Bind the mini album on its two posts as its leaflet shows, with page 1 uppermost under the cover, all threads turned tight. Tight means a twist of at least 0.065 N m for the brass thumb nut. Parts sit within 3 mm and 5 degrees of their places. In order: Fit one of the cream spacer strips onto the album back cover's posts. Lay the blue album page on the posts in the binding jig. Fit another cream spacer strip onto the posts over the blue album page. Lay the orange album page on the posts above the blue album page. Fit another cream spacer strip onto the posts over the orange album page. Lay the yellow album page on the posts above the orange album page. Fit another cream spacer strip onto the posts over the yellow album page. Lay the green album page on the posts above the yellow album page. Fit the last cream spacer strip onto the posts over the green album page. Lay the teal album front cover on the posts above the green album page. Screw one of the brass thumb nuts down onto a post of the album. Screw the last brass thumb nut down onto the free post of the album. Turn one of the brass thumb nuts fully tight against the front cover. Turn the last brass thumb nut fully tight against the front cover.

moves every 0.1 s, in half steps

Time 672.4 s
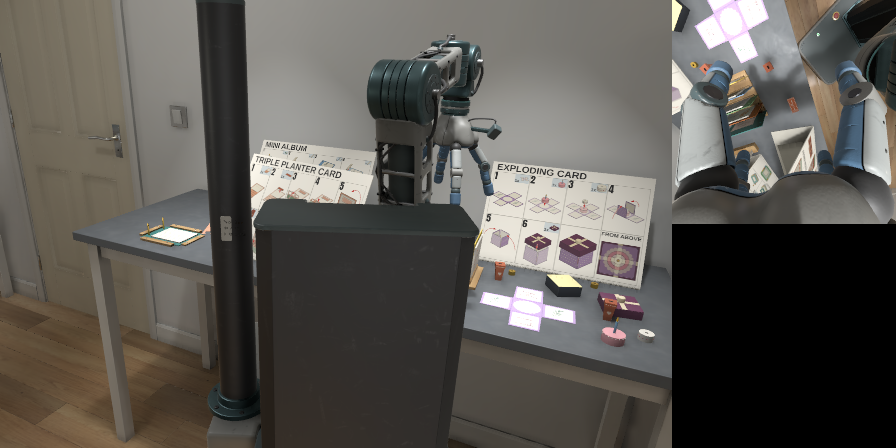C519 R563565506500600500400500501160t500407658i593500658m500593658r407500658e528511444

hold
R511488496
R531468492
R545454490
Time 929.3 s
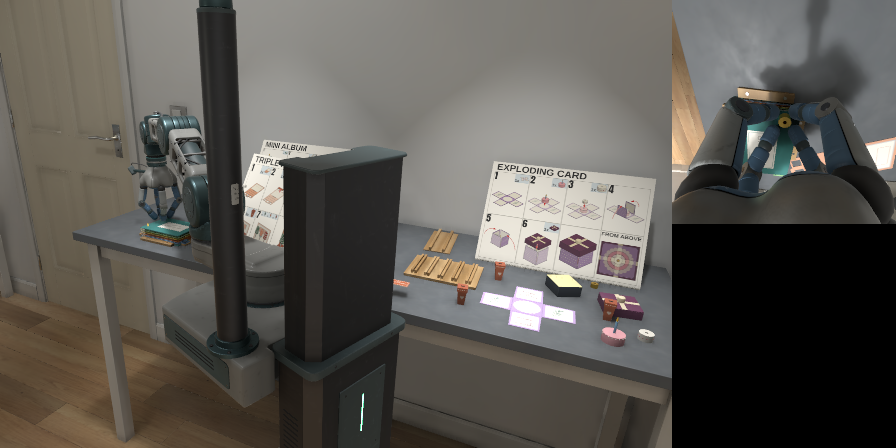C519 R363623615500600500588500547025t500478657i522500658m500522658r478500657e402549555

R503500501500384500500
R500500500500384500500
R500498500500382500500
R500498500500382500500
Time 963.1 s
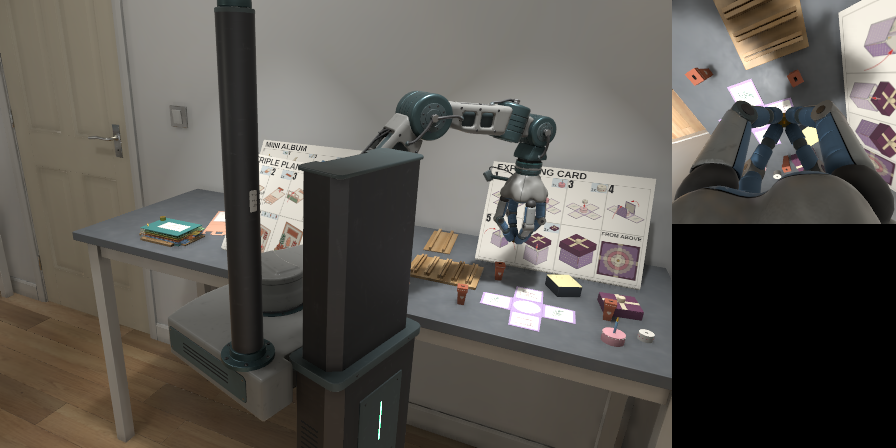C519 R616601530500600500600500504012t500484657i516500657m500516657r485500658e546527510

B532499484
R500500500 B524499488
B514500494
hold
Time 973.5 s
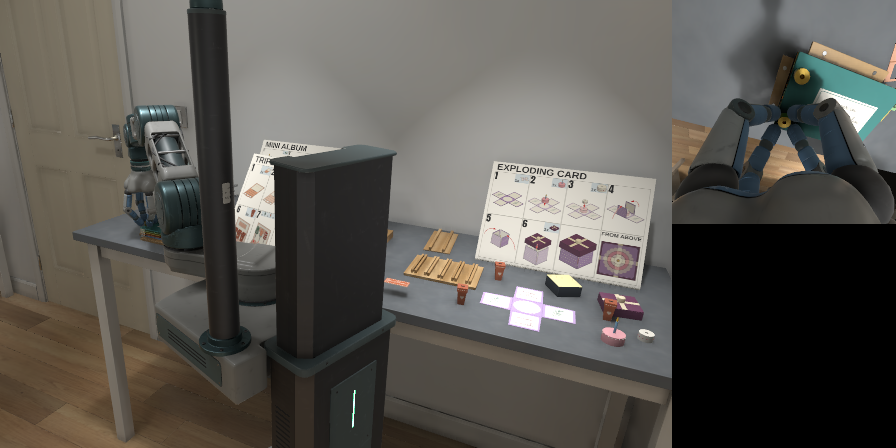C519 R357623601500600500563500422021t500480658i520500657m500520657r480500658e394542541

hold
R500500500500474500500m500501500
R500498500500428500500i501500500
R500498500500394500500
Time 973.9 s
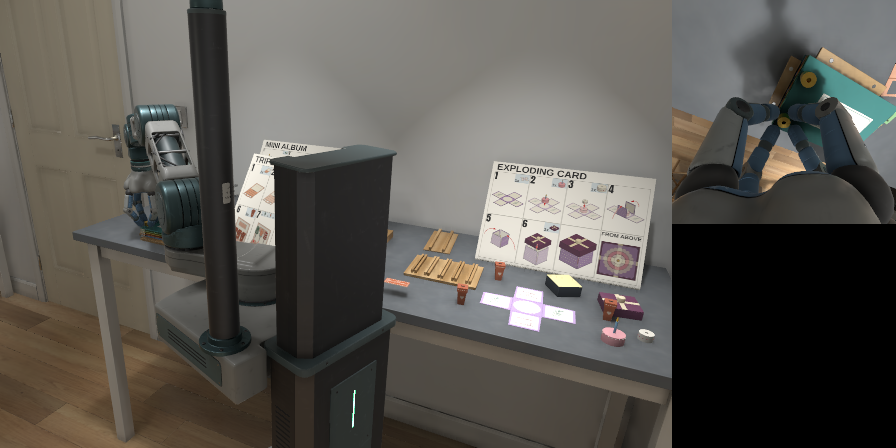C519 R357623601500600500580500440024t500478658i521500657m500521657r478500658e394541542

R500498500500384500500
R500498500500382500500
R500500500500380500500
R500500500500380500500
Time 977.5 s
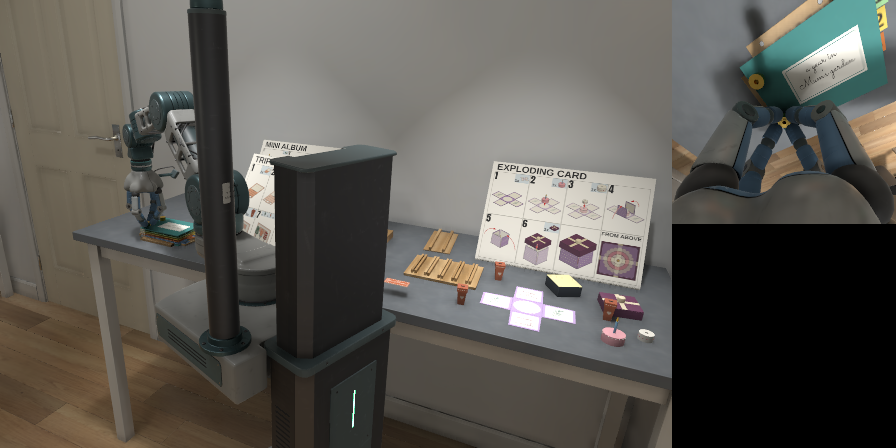C519 R357623601500600500472500404013t500484658i516500657m500517658r484500658e401534549

R500500500500620500500t500506497i493500496m500490495r510500495
R499500498500620500500
R499500498500618500500i493500497m500490496
R499500498500618500500
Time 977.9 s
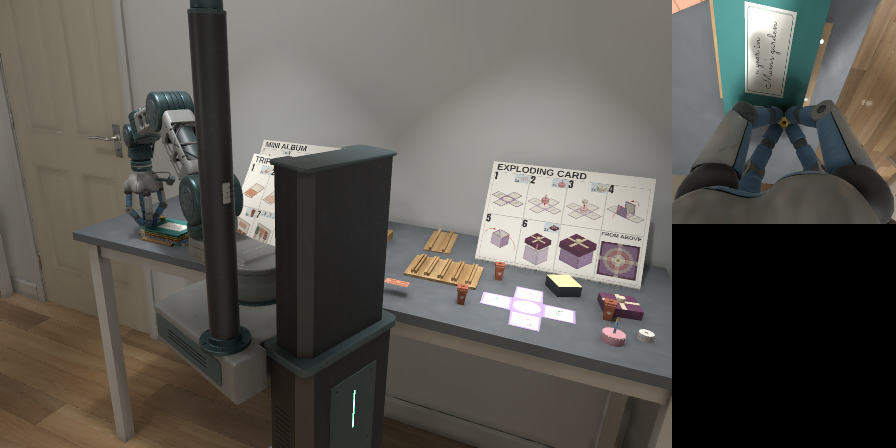C519 R357623601500600500413500450013t500485658i516500657m500517658r484500658e400534548

R500500500500618500500
R500500500500618500500
R500500500498620501500e489510490
R498500501498620501500
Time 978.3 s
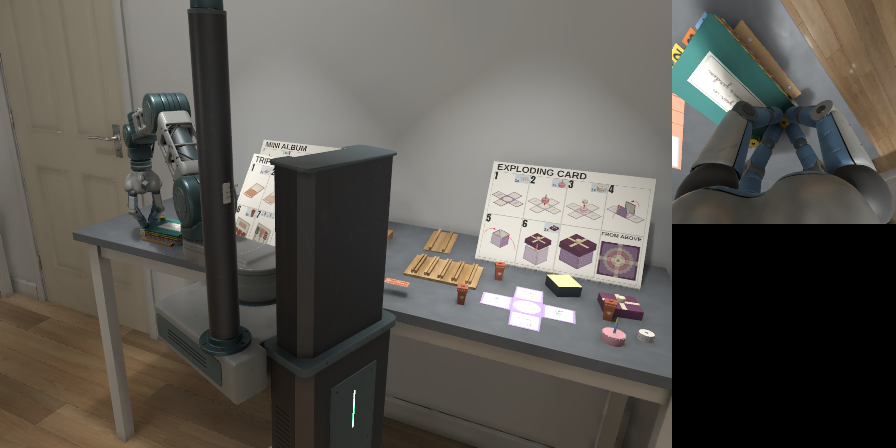C519 R357623601500600500410500544013t500485657i516500657m500517658r484500658e398535546

R500500500500618500500
R500500500500618500500
R500500500500618500500
R500500500500618500500
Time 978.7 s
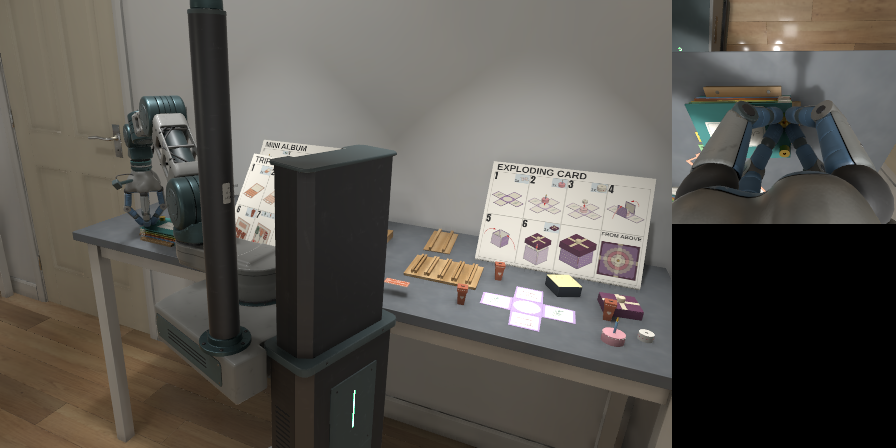C519 R357623601500600500465500594012t500485657i516500657m500516658r484500658e396536544

R500502500500618500500
R500502500500620500500
R501500502500620500500
R501500502500618500500
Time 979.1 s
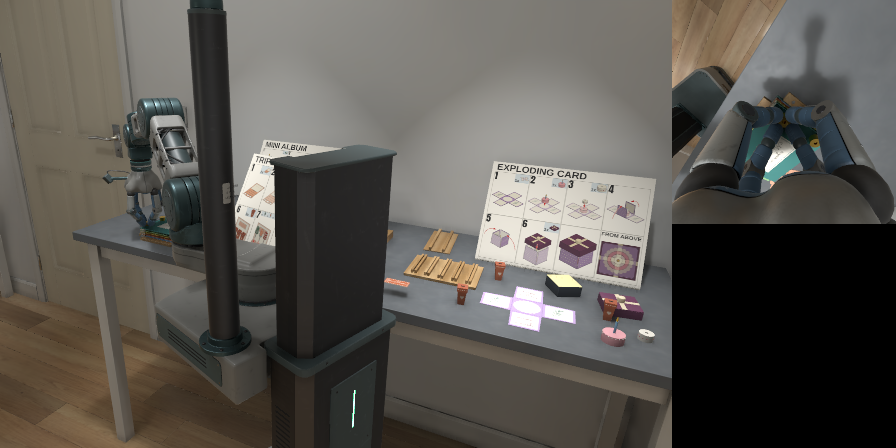C519 R357623601500600500549500587012t500485657i516500657m500516658r484500658e395538543

R501500502500618500500
R500502500500620500500r508500497
R500502500500620500500
R500500500500618500500
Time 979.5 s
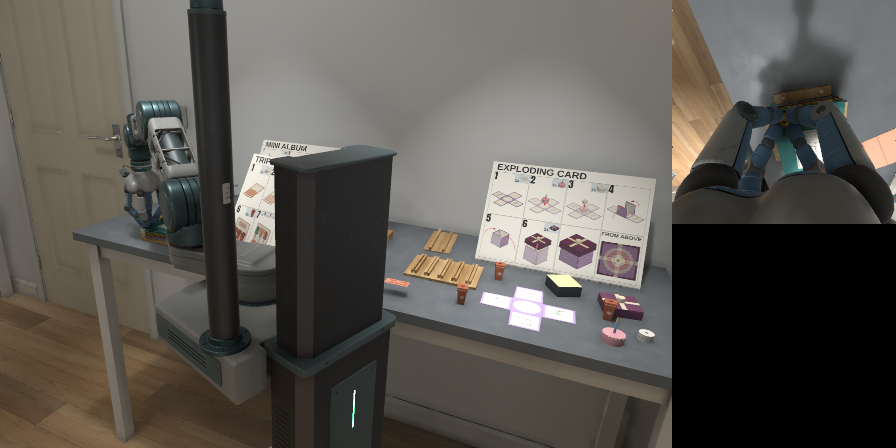C519 R357623601500600500600500508012t500485657i516500657m500516658r484500658e395539542

R501500502500618500500t500504498i495500497m500493496r506500497e494514492
R501502502500618500500t500501499i498500499m500498499r502500499
R502502499500610500500t500499500i501500500m500501500r499500500
R502500499500570500500t500497500i503500500m500503500r497500500
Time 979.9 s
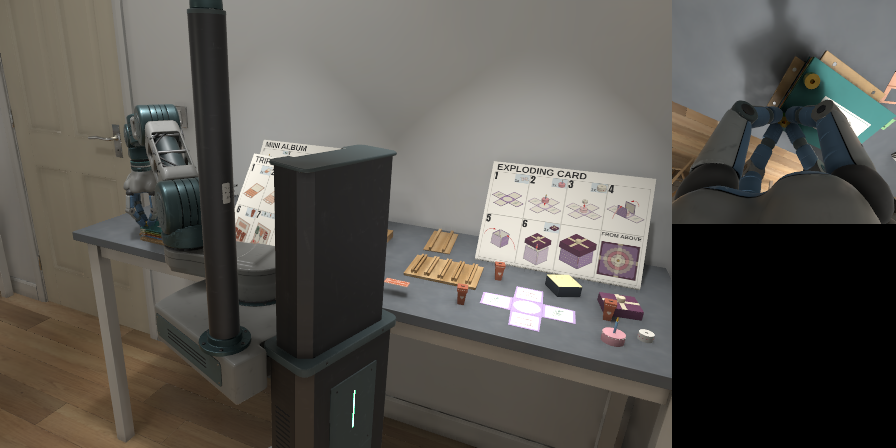C519 R357623601500600500572500431014t500484658i516500657m500517658r483500658e394541541

R500500500500528500500t500495500i505500500m500505500r495500500
Rt500495500i506500500m500506500r494500499
Ri503500501m500504500r496500500
Rr498500500
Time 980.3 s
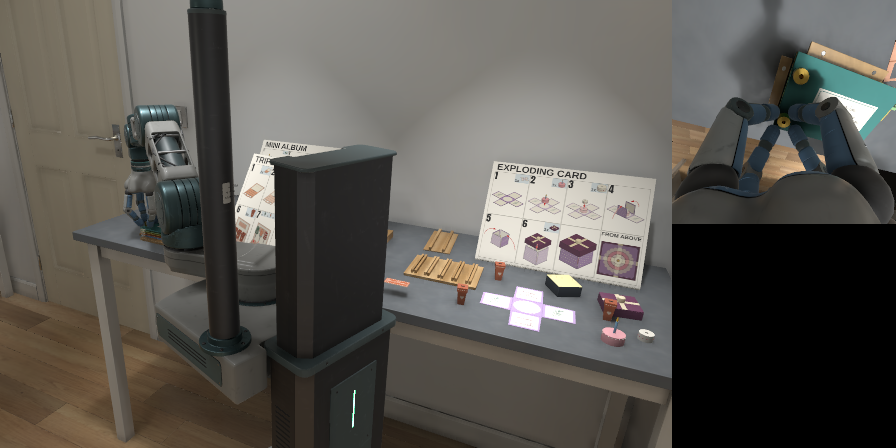C519 R357623601500600500563500422024t500479658i521500657m500522658r478500658e394541541

R500500500500472500500
R500498500500428500500m500500499
R500498500500394500500
R500498500500384500500
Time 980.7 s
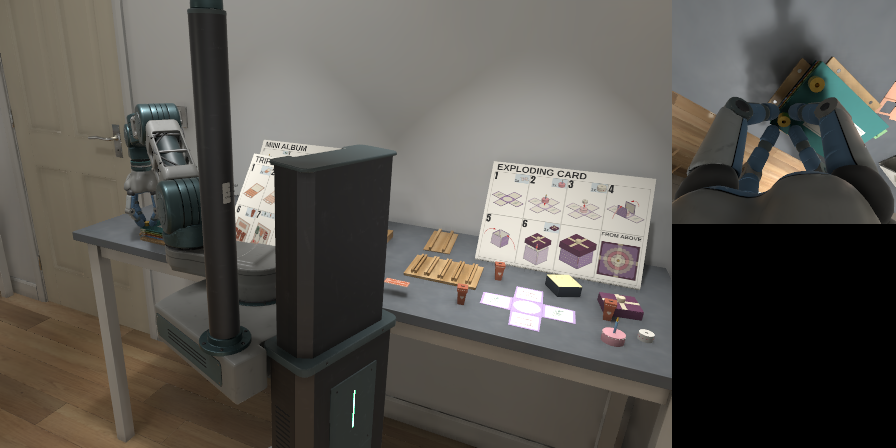C519 R357623601500600500590500457026t500478658i522500658m500522657r478500658e394540542

R500500500500382500500
R500500500500382500500
R500500500500382500500e501498502
R500498500500382500500
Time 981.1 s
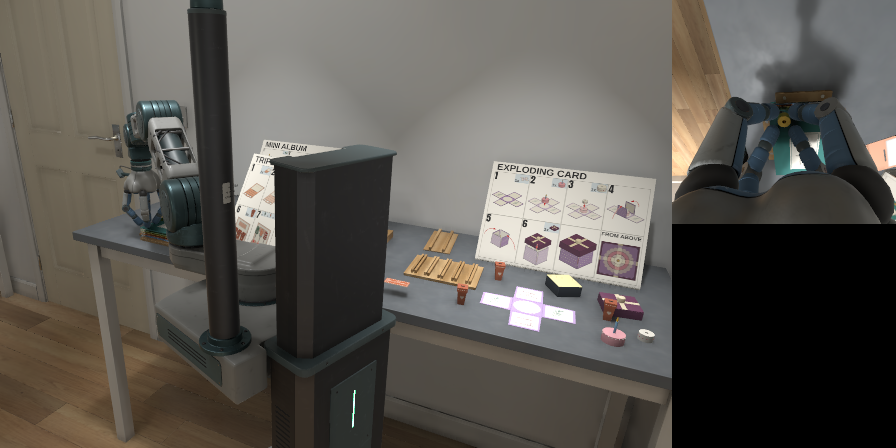C519 R357623601500600500591500541026t500478658i522500658m500522657r478500658e395539543

R499500498500382500500
R500500500500382500500
R501500502500382500500
R500500500500380500500
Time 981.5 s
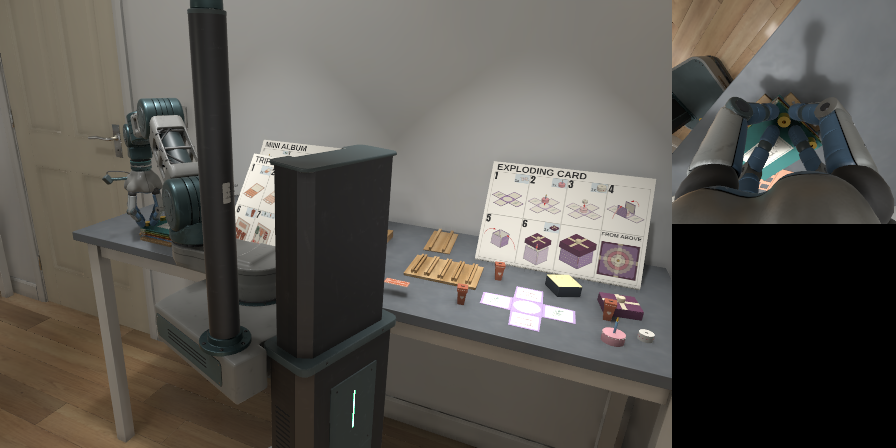C519 R357623601500600500528500596026t500478658i522500658m500522657r478500658e396537544

R502500499500382500500
R500500500500382500500
R500500500500382500500
R500500500500382500500
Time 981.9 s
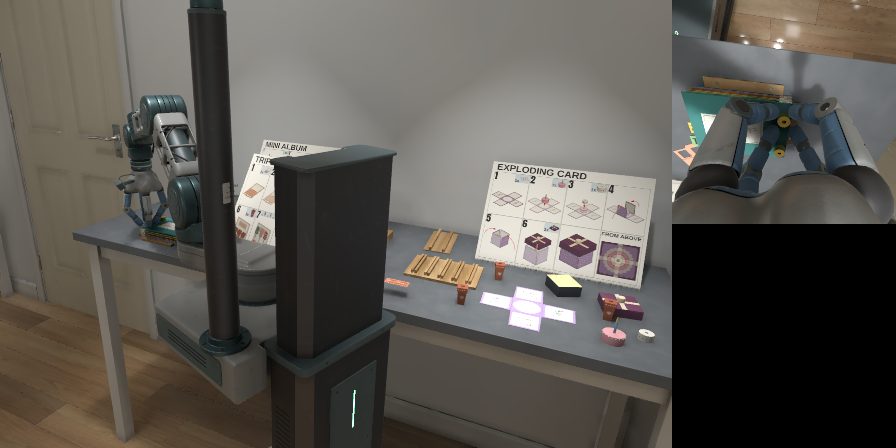C519 R357623601500600500445500583026t500478658i522500658m500522657r478500658e397536545

R500498500499382498500
R500498500499382498500e502500504
R500500500500382500500
R499500498500382500500
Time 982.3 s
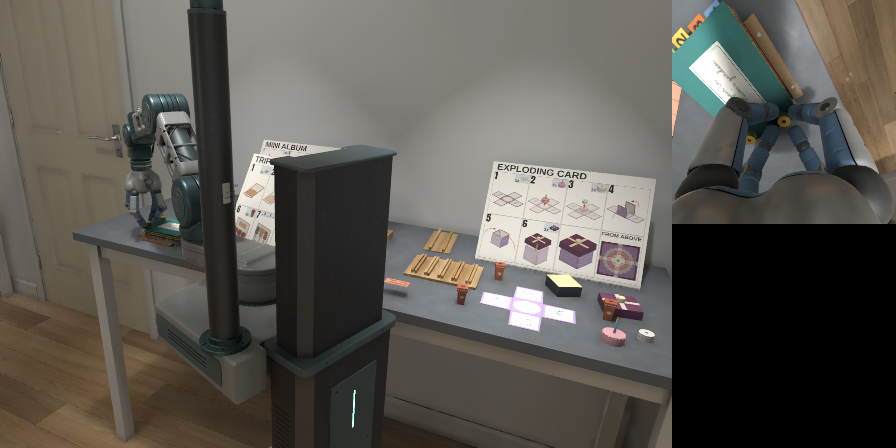C519 R357623601500600500401500512026t500478658i522500658m500522657r478500658e398535546

R500500500500382500500
R500502500500382500500
R500500500500382500500
R500498500500382500500
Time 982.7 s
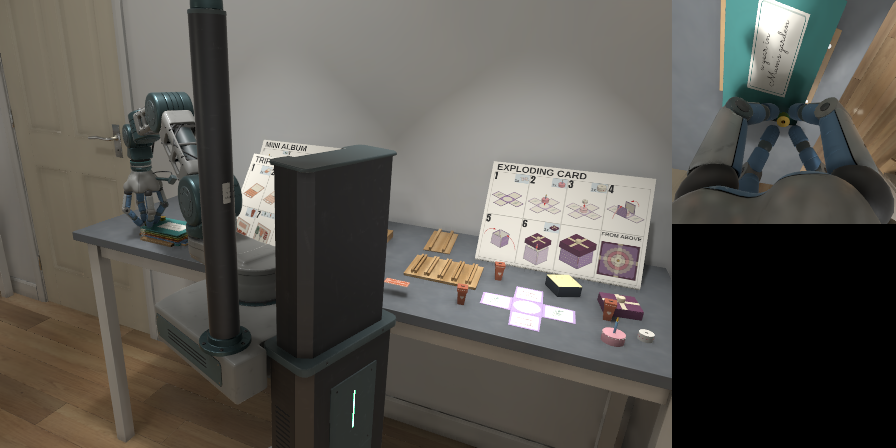C519 R357623601500600500427500432026t500478658i522500658m500522657r478500658e400534548

R500500500500382500500
R500500500500382500500
R500500500500382500500t500505500i494500500m500496501r506500500
R500500500500382500500
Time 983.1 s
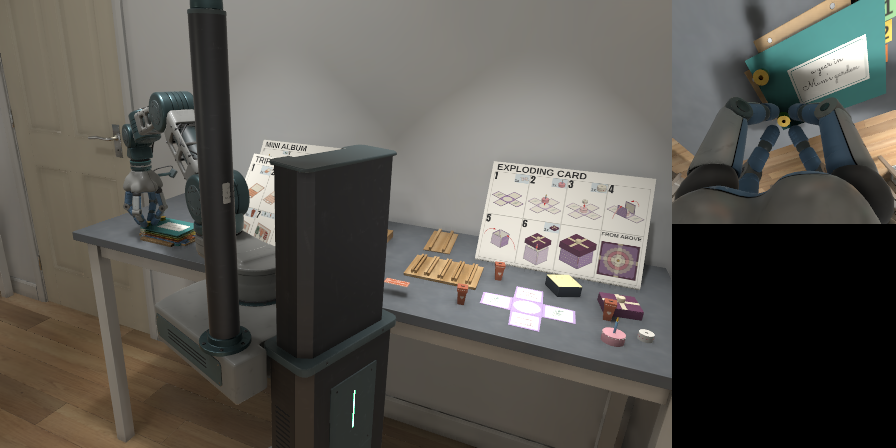C519 R357623601500600500494500400025t500478658i522500658m500522657r478500658e402534550

R500502500500408500500t500506499i494500499m500495500r506500499
R500502500500454500500t500506500i497500500m500494500r506500500
R500500500t500501500i499500500m500494500r501500500
Rt500501499i498500499m500499499r502500499
